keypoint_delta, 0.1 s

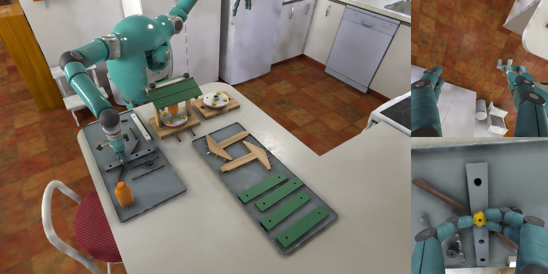R -357 850 747, 0 100 0, -52 0 85, 18, tips 0 -18 128, 12 16 129, -12 17 130. L 216 534 1664, 0 100 0, -64 0 -77, 126, tips 0 75 145, 12 -74 147, -12 -74 147. Base. Camera 874, 0 69 72, 100 0 0

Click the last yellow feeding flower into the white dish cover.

R500500500492500513508500487t500508497i500493498m500490497 L500500500 B500500500
